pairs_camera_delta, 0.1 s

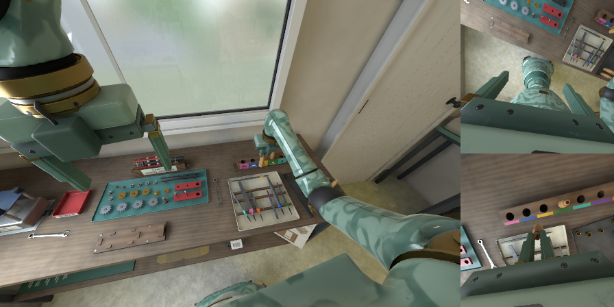R 152 2 702, -3 54 84, 99 -12 12, 12. L -162 28 239, 0 68 73, 95 -23 21, 110. Base. Camera 1349, 0 -69 -73

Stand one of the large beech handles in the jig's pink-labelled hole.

R: position x=-49 y=-21 z=+9 rotation rx=+0.3 ry=-0.1 rz=+0.1 grip=-12 | L: position x=+0 y=+0 z=+0 rotation rx=+0.0 ry=+0.0 rz=+0.0 | base forward=+0 left=+0 turn_left=+0.0
